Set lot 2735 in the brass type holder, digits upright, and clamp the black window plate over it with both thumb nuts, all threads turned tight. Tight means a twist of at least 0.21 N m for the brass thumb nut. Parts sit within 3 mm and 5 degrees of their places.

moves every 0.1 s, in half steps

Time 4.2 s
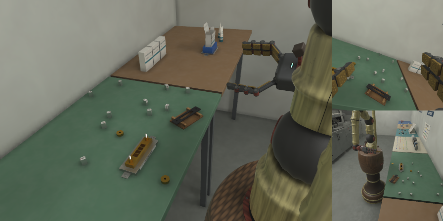C534 R547577416416507553545456578132e582474352

R499496496
B500497500
B499490500
R502498499 B497481500
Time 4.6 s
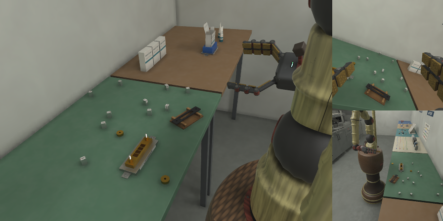C534 R548577417416507553545456578132e583474353

B495471500
B494462500
B494455500
B493451500
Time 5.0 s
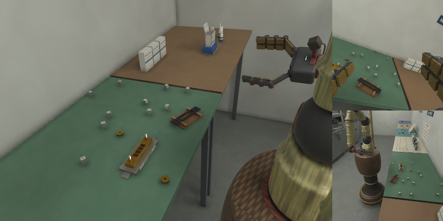C534 R562577426416507553546457578132e595474361

B493448500
B492447501
B492448501
B493451500
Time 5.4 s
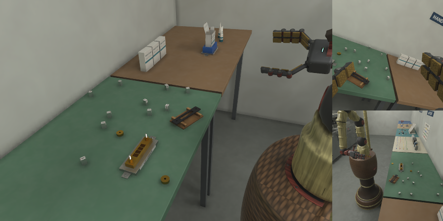C534 R577577437416507553545457578132e612474373

B494457500
B495464500
B496473500
B497482500
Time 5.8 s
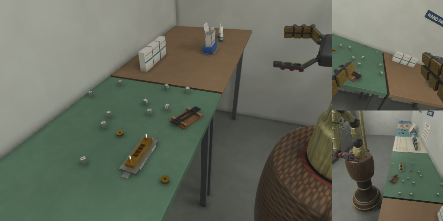C534 R590577447416507553545457578132e624474382

hold
hold
hold
hold
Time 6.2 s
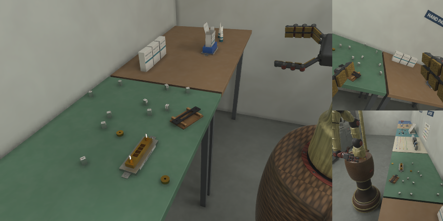C534 R590577446416507553545456578132e626474383

hold
hold
hold
hold
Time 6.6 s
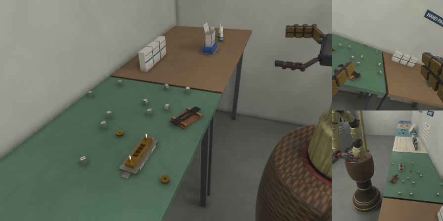C534 R591577447416507553545457578132e627474383

hold
hold
hold
R499498498501498497460
R496498499503492491460
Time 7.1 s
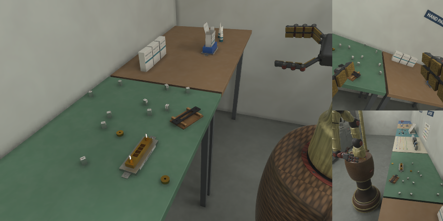C534 R591577447415508553545456578132e626474383

R489498505505484475460
R479498513508474458500
R465498522514462437500
R455500531517452421460
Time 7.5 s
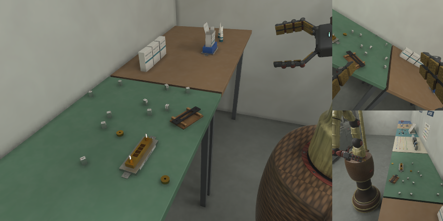C534 R587578450412529538517443581125e618469378

R446500542523446413460
R440502550529446411460
R434500556535448418460
R433498559539452425460
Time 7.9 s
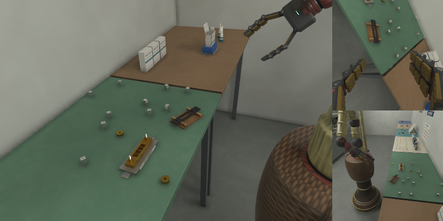C534 R575579461433572517450440562089e604463370

R431498561540458435460
R431498561543460443460
R429500562545464450465
R429504562549466455500
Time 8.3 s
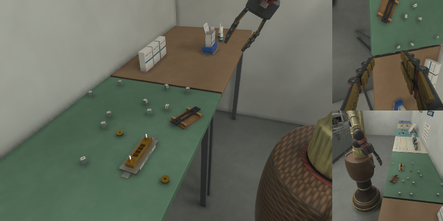C534 R561579474463589526414456526053e598462369

R429518562549468462500
R429536562546468467500
R429560562533468473500
R429580562520470477500
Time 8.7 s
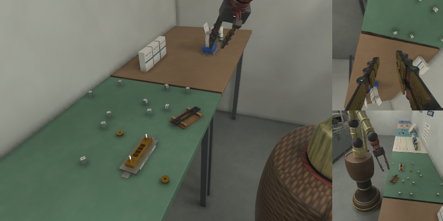C534 R547584486475586545404474497036e591464377

R429594562499476477500
R431598559481482479500
R434596558469490482500
R437596553466498485500
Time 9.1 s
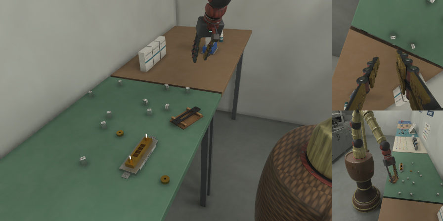C534 R530604501484592535402489482036e577475402

R445594545467504487500
R453590536467506487500
R468580525467504487500
R478568515471502486500
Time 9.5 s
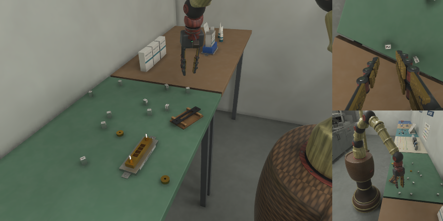C534 R520623510494599511401496487036e564494424

R488544508478502490500
R494522502487502493500
R499502498
hold
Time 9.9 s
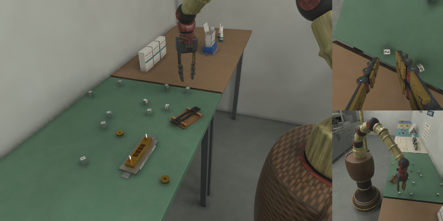C534 R519630512500600500401500488036e560504432

hold
R499498498500500500500
hold
hold
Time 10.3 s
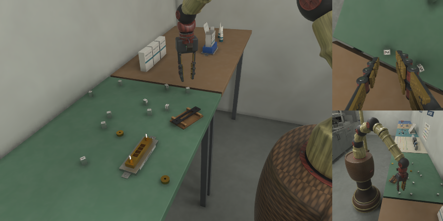C534 R519630511500600500401500488036e559504432

hold
hold
R503494495
R503492495
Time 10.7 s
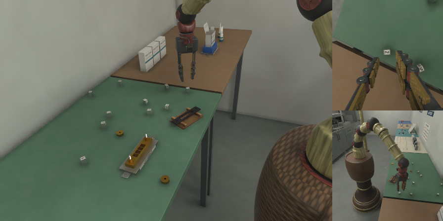C534 R519630511500600500401500488036e560504432

hold
hold
hold
R501506496500500500494
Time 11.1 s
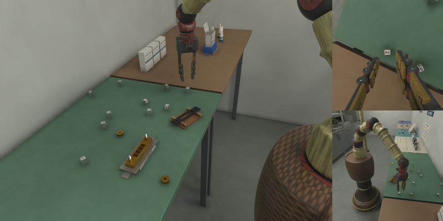C534 R519629511500600500401500488036e560503432

R502516493
R501532491500498500500
R502540493
R502544493
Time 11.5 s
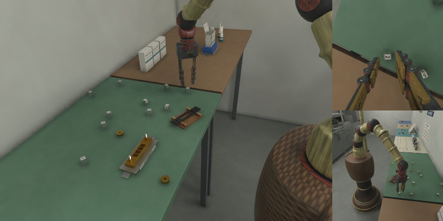C534 R519637510500600499401500487032e559506433

R503540495500500500490
R501530497
R501520497
R499506498
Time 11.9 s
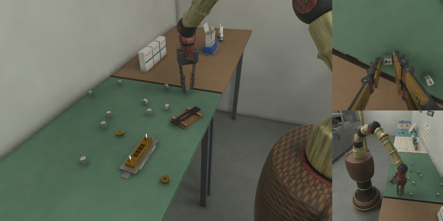C534 R519643510500600499401500487024e558510435

hold
hold
R501496497502500499490
hold
hold
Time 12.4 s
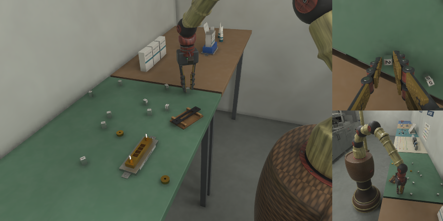C534 R519643510500600500401500487024e558510435

hold
hold
hold
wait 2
R498474494
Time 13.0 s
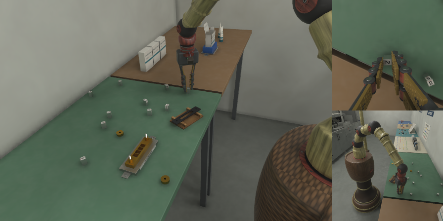C534 R519643510500600500401500487018e558510435

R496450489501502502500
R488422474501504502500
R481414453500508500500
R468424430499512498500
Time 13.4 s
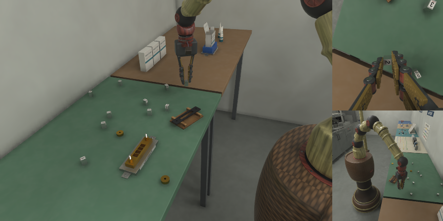C534 R516629504500600501400500491018e559501428

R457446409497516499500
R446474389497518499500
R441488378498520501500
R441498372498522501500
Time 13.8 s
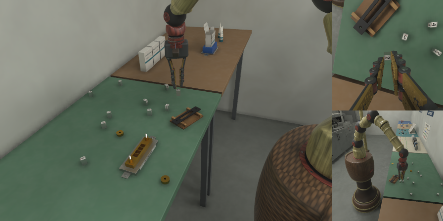C534 R505624482500600501400500504014e556491415

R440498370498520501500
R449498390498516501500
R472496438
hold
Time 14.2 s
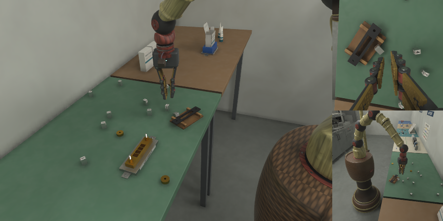C534 R496624463500600501401500513014e552487404

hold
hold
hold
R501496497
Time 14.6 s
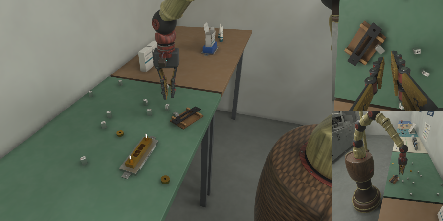C534 R497624464500600500401500513014e552487405

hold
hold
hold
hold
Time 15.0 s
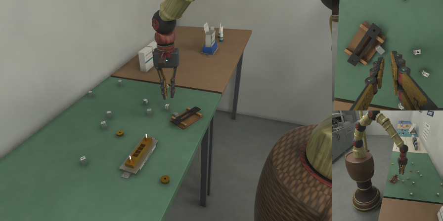C534 R496624464500600500401500513014e552487405

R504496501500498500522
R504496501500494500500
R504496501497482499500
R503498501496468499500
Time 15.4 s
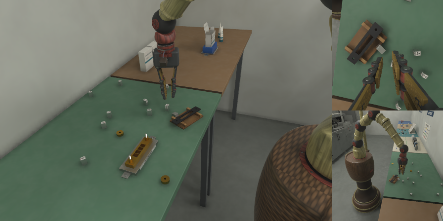C534 R497624464501600499400501505024e552487405

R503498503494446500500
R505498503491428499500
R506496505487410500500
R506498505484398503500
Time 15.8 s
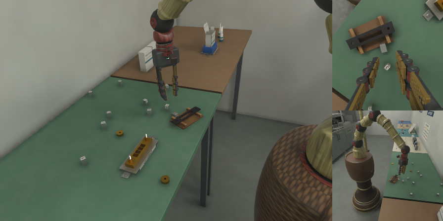C534 R497624465504600492412500453036e550489408

R504496507483390507500
R506496506482386508500
R504496505480386510500
R504498505479386513500
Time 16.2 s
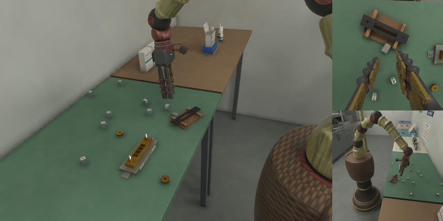C534 R498624466507598484462488408036e548493413

R506498505478388517500
R506496506477388520500
R506496506476388522500
R504496505474390525500
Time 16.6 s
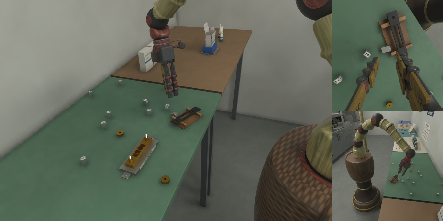C534 R498624468512596474549471418036e546498417

R505498503473390527500
R506496505472392530500
R506496505470394532500
R506496505471398534500
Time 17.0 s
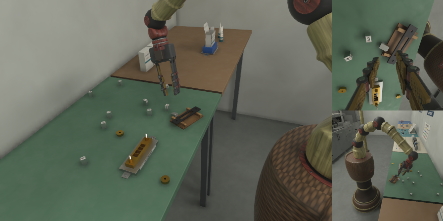C534 R499624469516593465592474472036e544504422

R506498505473410534500
R506502505476422531500
R503528503482440524500
R502552499486458517500
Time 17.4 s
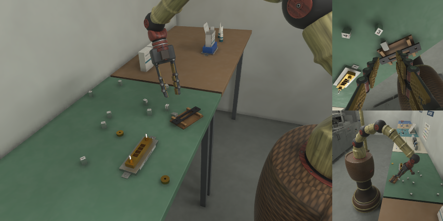C534 R499628470518589459594496533036e543510426

R501564497492478509500
R502554499495490506500
R502530499
hold
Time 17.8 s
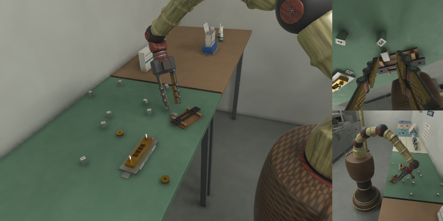C534 R499637470519588457592500540036e541518430

hold
hold
hold
R502498499
R503498501
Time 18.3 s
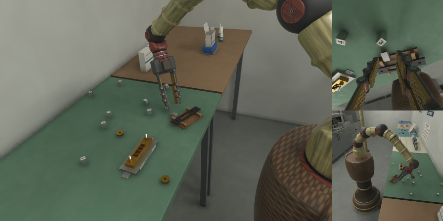C534 R499637470518588457592500539036e541518429

R503500501
hold
hold
hold
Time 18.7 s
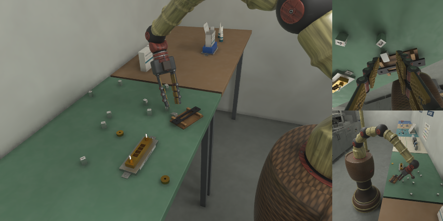C534 R499638470518588457592500539036e541518430

R503502491501492497496
R503508482503484495500
R499518471503474491500
R499522469503470489500
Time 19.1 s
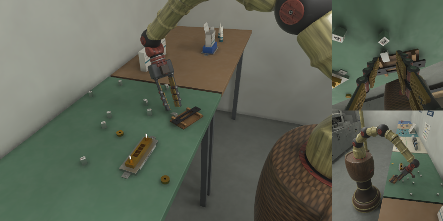C534 R499641467528588461586495551036e538519428

R499526475501478491500
R501524489501490497492
R504518499
R505508503
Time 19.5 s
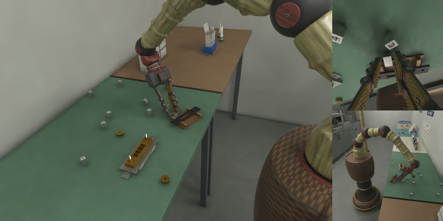C534 R499645464533587464582493557027e534522426

R504502501
hold
R501498497500502500486
hold
